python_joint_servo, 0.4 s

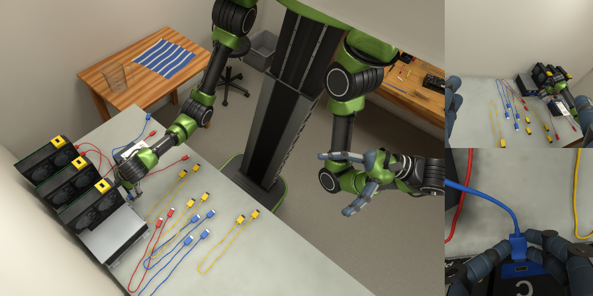R joints -6 28 72 -35 -96 -88, 659 -215 912, 11 9 -99, -3 100 9, 13, tips 0 -16 144, 12 15 146, -12 14 146. L joints 67 19 137 133 -107 100, 368 352 1346, 81 -50 -29, -40 -85 34, 126, tips 0 75 145, 12 -74 147, -12 -74 147. Torso joints 689. Base. Camera 810 293 1934, -46 -31 -83, -64 76 7
right.servo_j([-0.101, 0.490, 1.257, -0.619, -1.673, -1.540])
right.gripper.move(0.013)
right.move_thumb(0.000, -0.016, 0.144)
right.move_index(0.012, 0.015, 0.146)
right.move_middle(-0.012, 0.014, 0.146)
left.servo_j([1.161, 0.335, 2.400, 2.315, -1.861, 1.740])
left.gripper.move(0.126)
left.move_thumb(0.000, 0.075, 0.145)
left.move_index(0.012, -0.074, 0.147)
left.move_middle(-0.012, -0.074, 0.147)
torso.move(0.689)
base.move(0.000, 0.000, 0.000)

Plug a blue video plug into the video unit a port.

right.servo_j([-0.101, 0.523, 1.210, -0.619, -1.660, -1.530])
right.gripper.move(0.000)
right.move_thumb(0.000, 0.013, 0.129)
right.move_index(0.012, -0.012, 0.132)
right.move_middle(-0.012, -0.013, 0.131)
